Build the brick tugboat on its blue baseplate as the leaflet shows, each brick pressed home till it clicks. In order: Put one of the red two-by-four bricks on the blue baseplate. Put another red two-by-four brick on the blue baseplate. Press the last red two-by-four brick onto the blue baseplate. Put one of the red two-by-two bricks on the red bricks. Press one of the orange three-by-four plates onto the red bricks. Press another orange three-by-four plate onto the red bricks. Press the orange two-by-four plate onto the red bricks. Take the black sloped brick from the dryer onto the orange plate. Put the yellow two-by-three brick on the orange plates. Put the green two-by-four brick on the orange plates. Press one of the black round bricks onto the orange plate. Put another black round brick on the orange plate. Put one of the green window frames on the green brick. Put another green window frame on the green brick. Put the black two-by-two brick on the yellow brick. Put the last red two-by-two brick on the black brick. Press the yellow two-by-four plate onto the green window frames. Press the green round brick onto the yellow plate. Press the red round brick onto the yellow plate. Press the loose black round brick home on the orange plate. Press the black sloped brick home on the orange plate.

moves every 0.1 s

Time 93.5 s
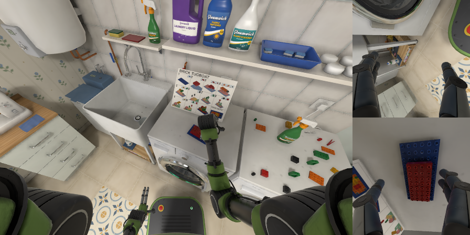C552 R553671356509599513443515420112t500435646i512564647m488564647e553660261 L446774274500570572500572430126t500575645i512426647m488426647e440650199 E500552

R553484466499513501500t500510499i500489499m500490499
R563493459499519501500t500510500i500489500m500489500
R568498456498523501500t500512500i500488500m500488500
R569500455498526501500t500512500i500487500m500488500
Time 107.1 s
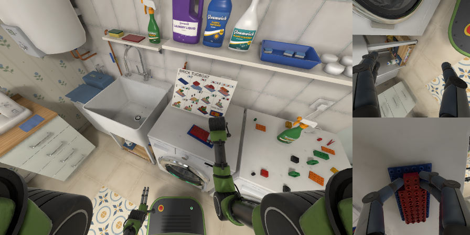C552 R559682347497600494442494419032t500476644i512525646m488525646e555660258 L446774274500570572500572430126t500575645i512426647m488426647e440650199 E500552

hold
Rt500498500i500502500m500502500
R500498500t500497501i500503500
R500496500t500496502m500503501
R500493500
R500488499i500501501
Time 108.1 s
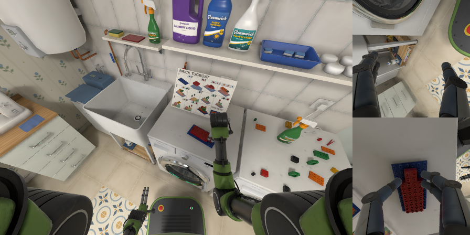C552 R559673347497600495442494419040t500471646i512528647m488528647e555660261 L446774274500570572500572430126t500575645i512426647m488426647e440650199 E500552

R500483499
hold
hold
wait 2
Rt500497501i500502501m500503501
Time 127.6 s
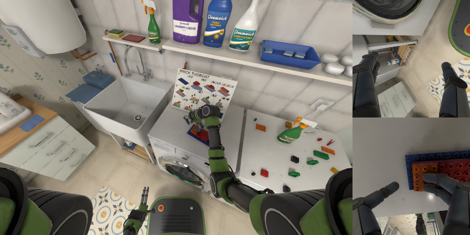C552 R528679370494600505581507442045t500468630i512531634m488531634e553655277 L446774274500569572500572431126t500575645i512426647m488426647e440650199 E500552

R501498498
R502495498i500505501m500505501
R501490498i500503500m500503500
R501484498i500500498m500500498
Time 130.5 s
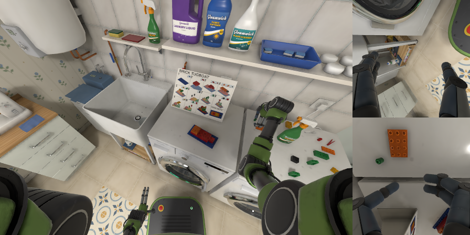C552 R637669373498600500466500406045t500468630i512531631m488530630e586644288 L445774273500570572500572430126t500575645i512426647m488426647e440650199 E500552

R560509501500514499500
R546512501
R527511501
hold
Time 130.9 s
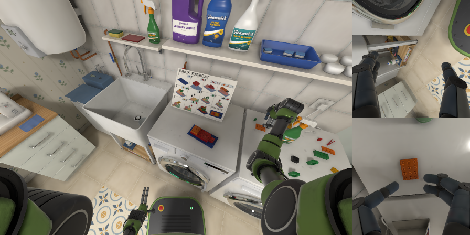C552 R652673373498600500458499409045t500468630i512531631m488530630e594639291 L445774273500570572500572430126t500575645i512426647m488426647e439650199 E500552

hold
hold
R498499499500501499500
hold
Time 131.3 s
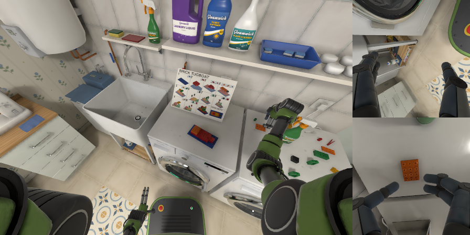C552 R653673373499600500457500410045t500468630i512531631m488530630e594639291 L445774273500570572500572430126t500575645i512426647m488426647e440650199 E500552

hold
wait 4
R498498499
hold
hold
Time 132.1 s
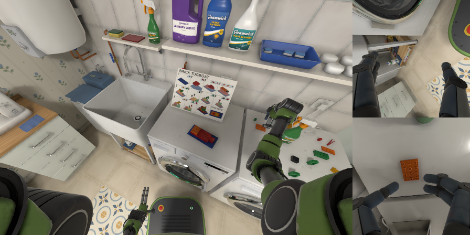C552 R652673373500600500457500410045t500468630i512531631m488530630e593639291 L445774273500570572500572430126t500575645i512426647m488426647e440650199 E500552

hold
R500511500500499500500
R500524500500498500500
R500534500
R500534499500498500500
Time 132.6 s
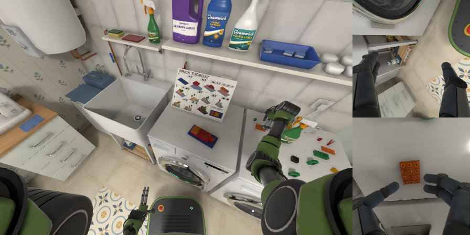C552 R653680373499600500458500409045t500468630i512531631m488530630e593639291 L445774273500570572500572430126t500575645i512426647m488426647e440650199 E500552

R500529499
R499522499500499499500
R499513499
hold
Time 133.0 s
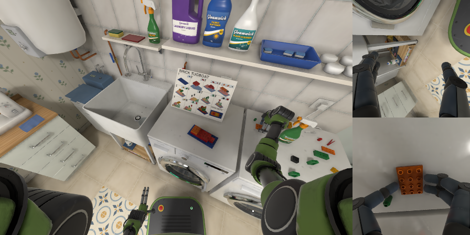C552 R653688373500600500459500409045t500468630i512531631m488530630e592640290 L445774273500570572500572430126t500575645i512426647m488426647e440650199 E500552

hold
hold
Rt500505500i500496500m500496500
Rt500512500i500488500m500488500
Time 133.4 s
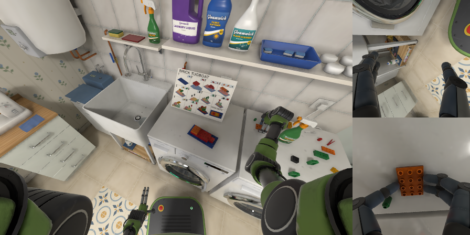C552 R653689373500600500460500409042t500470630i512529631m488529631e592640290 L445774273500570572500572430126t500575645i512426647m488426647e440650199 E500552

Rt500512500i500488500m500488500
Rt500501498i500500499m500500499
Ri500502498
R499501499t500499498
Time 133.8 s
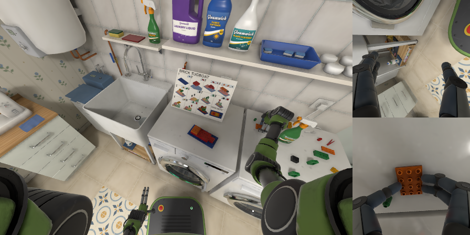C552 R653689374500600500459500409036t500473628i512527631m488527630e593640290 L445774274500570572500572430126t500575645i512426647m488426647e440650199 E500552

R499498499t500503499i500497499m500497499
R499495499
R499491499t500503500m500497500
R500485500
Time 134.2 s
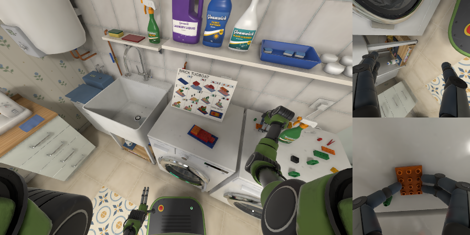C552 R653687373500600500460500409036t500473629i512526631m488526630e592640290 L445774273500570572500572430126t500575645i512426647m488426647e440650199 E500552

R500479500
R500474499
R499472499
R499479499
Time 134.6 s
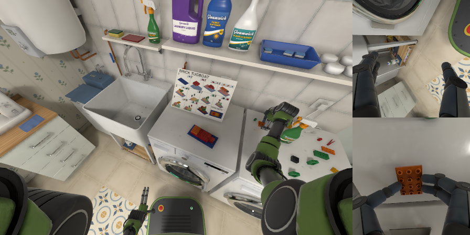C552 R653680373500600500460500409036t500474629i512526631m488526630e593639290 L445774273500570572500572430126t500575645i512426647m488426647e440650199 E500552

R499488499
hold
hold
hold
R482495496
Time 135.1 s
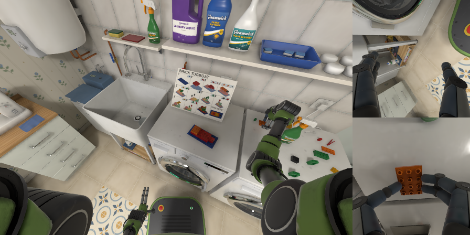C552 R653677373500600500459500409036t500474629i512526631m488526630e593639291 L445774273500570572500572430126t500575645i512426647m488426647e440650199 E500552

R463492494500498500500
R442491490500491500500
R430492489500484500500
R422493487500476500500
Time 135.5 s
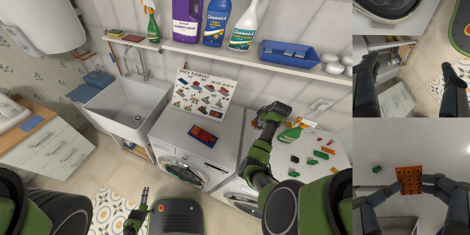C552 R634675371501600500470500405036t500474629i512526631m488526630e585646286 L445774273500570572500572430126t500575645i512426647m488426647e440650199 E500552

R418494487500470500500
R417494486500466501500
R416494486500463501500
R417493486500461501500
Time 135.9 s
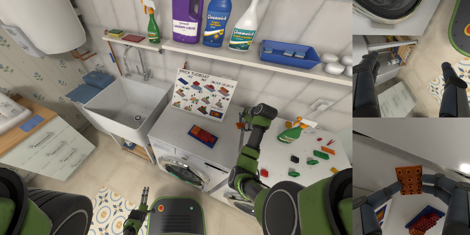C552 R606673366501600501509501400036t500474629i512526631m488526630e574653279 L445774274500570572500572430126t500575645i512426647m488426647e440650199 E500552

R417493486500460501500
R417493487500460501500
R416494487500461501500
R416494487500463501500
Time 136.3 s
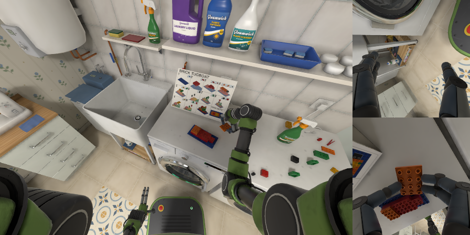C552 R578671362501600501552501415036t500474629i512526631m488526630e566656274 L446774274500570572500572430126t500575645i512426647m488426647e440650199 E500552

R417495486500465501500
R422498487500470501500
R429503488500475501500
R445513491500484501500
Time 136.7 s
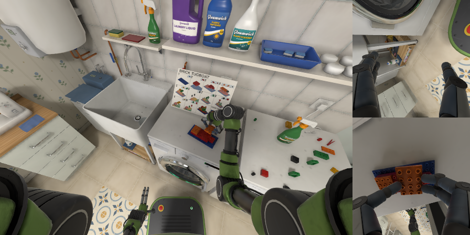C552 R555670358501600502576501435036t500474629i512526631m488526630e559657271 L446774274500570572500572430126t500575645i512426647m488426647e440650199 E500552

R461520494499491501500
R479518496
R491510498500499501500
hold
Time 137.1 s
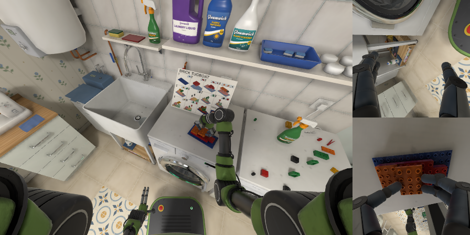C552 R545676357500600501581500441036t500474629i512526631m488526630e557658268 L446774274500570572500572430126t500575645i512426647m488426647e440650199 E500552

hold
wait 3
R501500500
hold
hold
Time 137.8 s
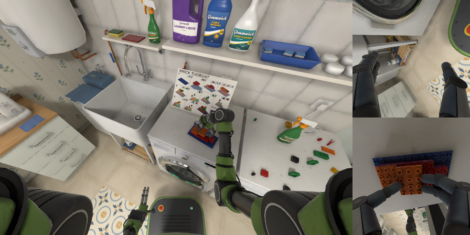C552 R545676357500600501581501441036t500474629i512526631m488526630e557658268 L446774274500570572500572430126t500575645i512426647m488426647e440650199 E500552

hold
R500505498500500501500
R499510498
R499512498
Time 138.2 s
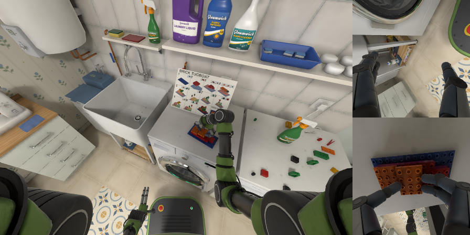C552 R545678357499600501581502441036t500474629i512526631m488526630e557658268 L446774274500570572500572430126t500575645i512426647m488426647e440650199 E500552

R498509499
R498505500
Ri500498500m500498500
hold
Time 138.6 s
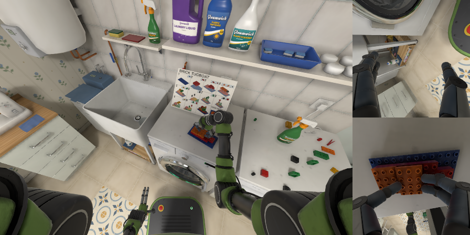C552 R545680357499600501581502441036t500474629i512526631m488526631e557659267 L446774274500570572500572430126t500575645i512426647m488426647e440650199 E500552

hold
R501500499
hold
R501501499
R500502499
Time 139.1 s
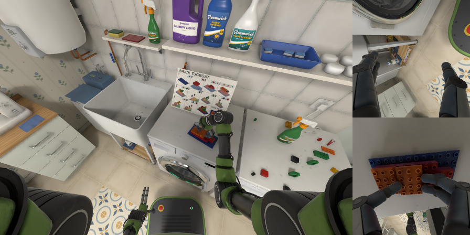C552 R545681357499600501581502441036t500474629i512526631m488526631e557659267 L446774274500570572500572430126t500575645i512426647m488426647e440650199 E500552

R500503499
R500503499
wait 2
R500501499t500502499
R500500499t500501500i500499500m500499500
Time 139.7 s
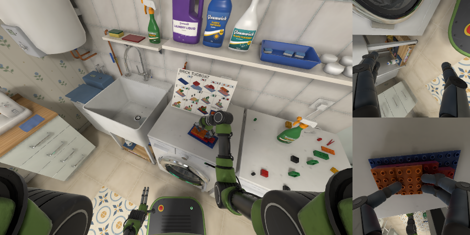C552 R545681357499600501581502441036t500474629i512526631m488526631e557659267 L446774274500569572500572431126t500575645i512426647m488426647e440650199 E500552

R500499499t500499500i500501500m500501500
Rt500498500i500503500m500503500
R500496499t500496500i500504500m500504500
R499492500t500496500i500504500m500504500
R495491503501499502500
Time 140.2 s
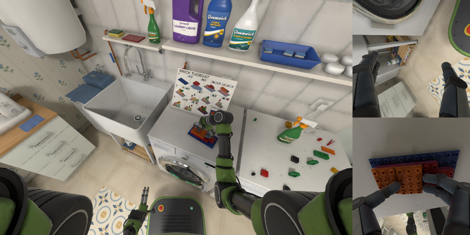C552 R545680357499600501581502441042t500471629i512530631m488530631e557659267 L446774274500570572500572430126t500575645i512426647m488426647e440650199 E500552

R490493507502499503500t500498500m500501500
R486496510503499504500
R485497511503499505500
R489500508
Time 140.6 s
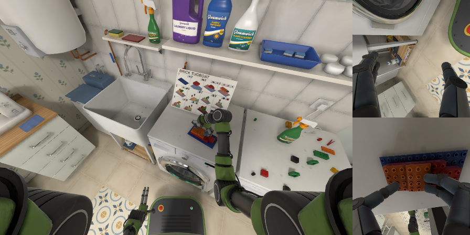C552 R541678360495600504581506442045t500469629i512531631m488531631e556658269 L446774274500570572500572430126t500575645i512426647m488426647e440650199 E500552

R494503504502500502500
R498506500
R500507499
R500509499
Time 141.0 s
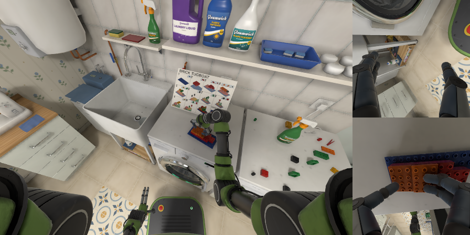C552 R539679361493600505581509442044t500469629i512530630m488530630e556658269 L446774274500569572500572431126t500575645i512426647m488426647e440650199 E500552

R500511499
R500513499
R500515499i500501502
R499518500i500502503m500502503
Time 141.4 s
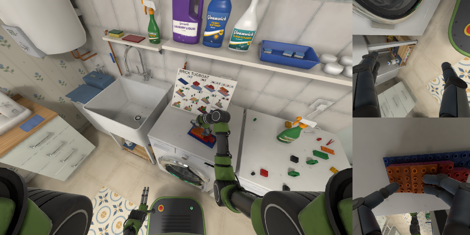C552 R540680362494600505581508442043t500469629i512529628m488529627e556658269 L446774274500569572500572431126t500575645i512426647m488426647e440651200 E500552

R499520500i500503504m500503504
R499522500i500504506m500504506
R499522500
R499521500i500505508m500505508
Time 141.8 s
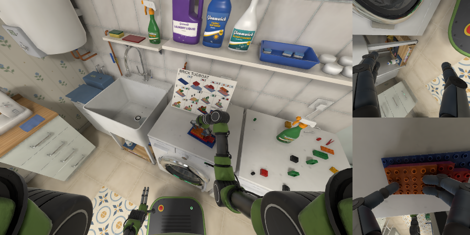C552 R540681362495600506581507442042t500469629i512528626m488528626e556658270 L446774275500569572500572431126t500575645i512426647m488426647e440651201 E500552

Rm500506508
R498517500i500506509m500507509
R498513500i500507510m500508510
R498508500i500508510m500509511
